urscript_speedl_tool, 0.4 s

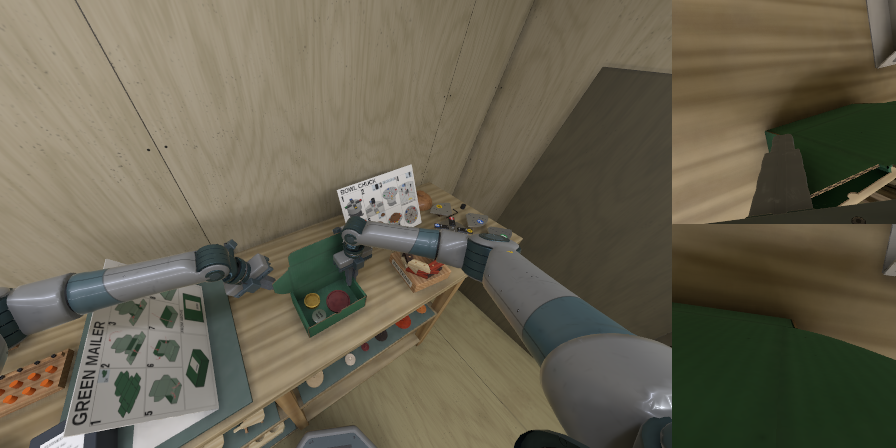R 57 725 483, 0 100 0, 87 0 50, 9. L -187 646 406, 40 87 30, 77 -49 40, 0. Base. Camera 773, 0 67 74, 100 0 0

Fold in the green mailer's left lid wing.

speedl(in_tool([-0.001, -0.001, -0.001, 0.00, 0.00, 0.00]), a=5) # right
rq_move(255) # right
speedl(in_tool([-0.087, 0.059, 0.021, 0.01, 0.60, 0.34]), a=5) # left
rq_move(255) # left
set_base([0.000, 0.000, 0.000])
